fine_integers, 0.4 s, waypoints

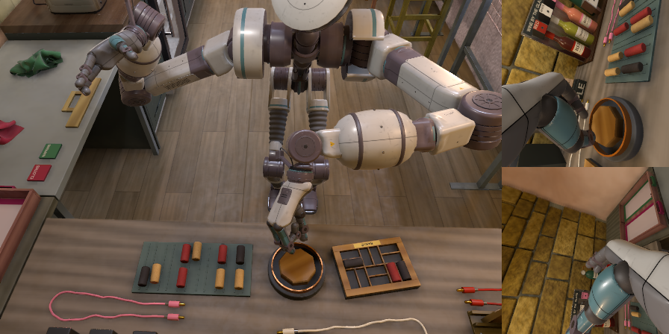R 526 -485 455, 92 37 15, 40 -86 -32, 119, tips 21 -14 152, 30 130 154, 6 130 155. L 777 -10 121, 32 37 -87, -80 59 -5, 14, tips 22 -34 153, 23 -82 155, 9 -54 92. Base. Camera 1211 -49 981, -61 -9 -78, -10 99 -4
52608,-48526,45485,-17572,-534,-19223,11900,2128,-1355,15192,2994,12956,15361,574,13025,15452,77688,-961,12140,-12101,23608,2561,1358,2159,-3399,15320,2299,-8208,15514,877,-5386,9249,0,0,0

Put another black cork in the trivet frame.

52624,-48542,45472,-17572,-531,-19220,11900,2125,-1353,15192,2996,12954,15362,572,13023,15453,77542,-9216,11099,-6455,25804,1299,1348,2159,-3463,15363,2246,-8170,15507,874,-5380,9231,1,-7,-1
